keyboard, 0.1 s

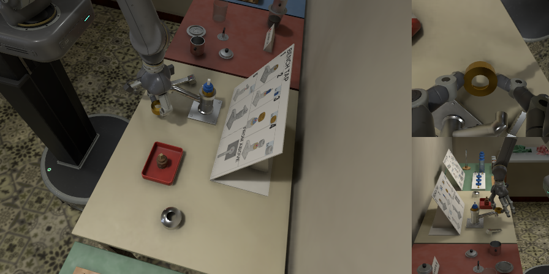R -109 718 586, 0 100 0, -57 0 82, 44, tips 0 -35 175, 30 103 173, 0 32 177, -30 105 172. Camera 786, 7 84 54, 100 -8 0

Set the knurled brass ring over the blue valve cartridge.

> d12 r19 w3 q1 x15 ring 0 1 -1
